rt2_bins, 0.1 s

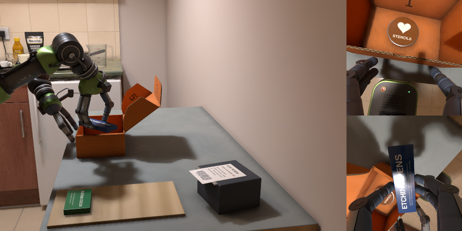R 467 -126 127, 4 -1 -100, -78 -63 -3, 35, tips 0 -26 145, 12 26 147, -12 26 146. L 375 3 54, 50 -1 -87, 6 -100 4, 100, tips 0 59 145, 12 -58 146, -12 -58 147. Base. Camera 522 -1218 444, 15 95 -27, 99 -16 0

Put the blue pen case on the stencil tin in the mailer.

0 130 148 128 128 128 128 215 128 128 128 128 128 128 128 128 128 128 128 128 128 128 128 52 128 128 128 128 128 128 128 128 128 128 128 128
